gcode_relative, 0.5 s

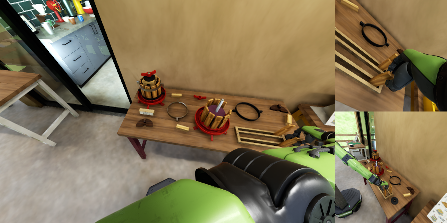R 68 -822 140, -9 -13 -99, 84 -54 0, 17, tips 15 30 124, 24 61 126, 6 63 125, -10 40 66. Base. Head -23 53. Camera 118 -29 745, 56 -24 -80, -39 -92 0

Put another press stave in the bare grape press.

G91 G1 X0.0 Y0.0 Z0.0 A0.0 B0.0 C0.0 S5.1
M100 (thumb) 1.1 1.3 0.1
M100 (index) 0.0 -4.8 0.0
M100 (middle) 0.0 -7.8 0.1
